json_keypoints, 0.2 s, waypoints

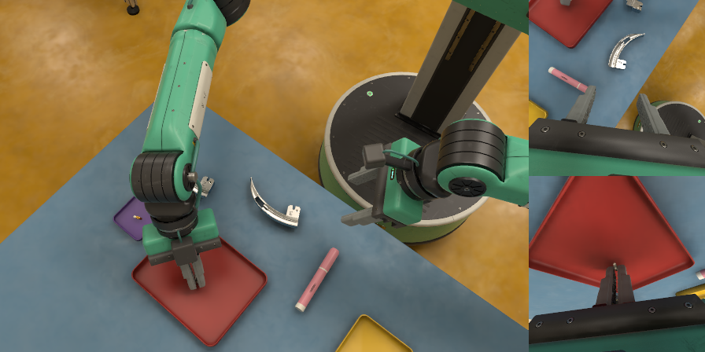R 824 -163 828, 32 40 -86, -77 63 0, 4. L 601 -11 941, 19 -48 -86, -93 -37 0, 60. Camera 915 35 1610, -36 -24 -90, -57 82 0
{"right": {"points": [784.9, -210.9, 930.9, 833.0, -170.8, 827.8, 814.3, -155.4, 827.9]}, "left": {"points": [578.4, 46.0, 1044.0, 563.3, -25.8, 940.9, 637.9, 3.8, 940.6]}}

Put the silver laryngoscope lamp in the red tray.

{"right": {"points": [785.1, -211.0, 930.7, 833.7, -171.4, 827.7, 813.8, -155.0, 827.8]}, "left": {"points": [574.6, 57.4, 1057.6, 559.1, -14.1, 954.4, 633.7, 15.3, 953.9]}}
